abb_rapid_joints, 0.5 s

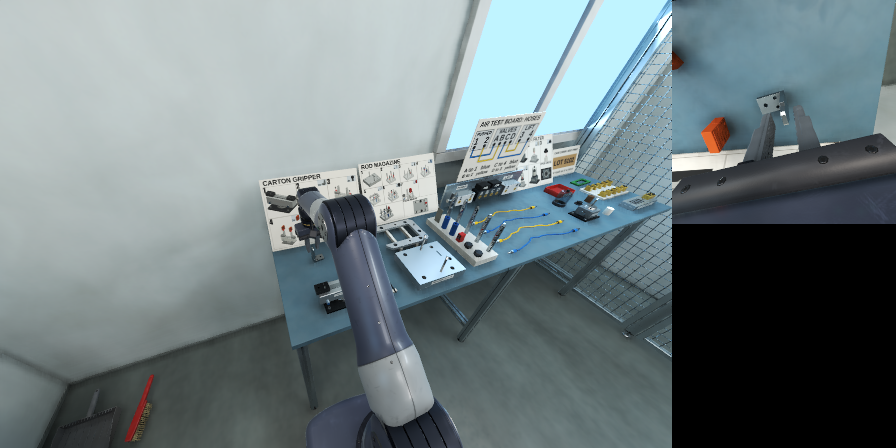R joints -8 58 49 0 73 172, 658 83 935, -1 0 -100, -26 96 1, 26. Torso joints 512. Base. Camera 26 135 1550, 76 -17 -62, -22 -98 0
MoveAbsJ [-7.8,57.8,49.4,0.3,73.2,172.4], vmax, fine, tool0;
g_MoveTo 25.8;
Set_torso [512.2];
Set_base [0.0,0.0,0.0];

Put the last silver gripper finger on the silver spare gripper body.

MoveAbsJ [-7.7,59.7,50.6,0.3,69.9,172.3], vmax, fine, tool0;
Set_base [-0.1,0.1,0.0];
